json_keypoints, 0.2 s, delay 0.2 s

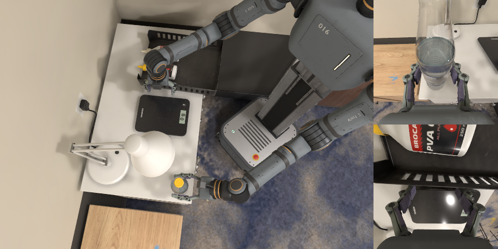R 501 -361 991, 2 3 -100, -71 71 0, 92. L 694 7 1042, 64 -64 -42, -71 -71 -1, 57. Camera 721 95 2077, -19 -23 -95, -78 62 0
{"right": {"points": [498.4, -364.3, 1110.4, 540.8, -400.6, 990.3, 461.6, -321.2, 990.7]}, "left": {"points": [616.5, 83.4, 1092.7, 666.3, -20.5, 1041.7, 720.9, 34.1, 1042.2]}}

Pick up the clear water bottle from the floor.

{"right": {"points": [497.0, -364.6, 1084.6, 539.9, -401.0, 964.7, 460.8, -321.7, 964.6]}, "left": {"points": [615.7, 82.7, 1088.9, 667.4, -19.3, 1037.8, 718.2, 31.6, 1038.3]}}
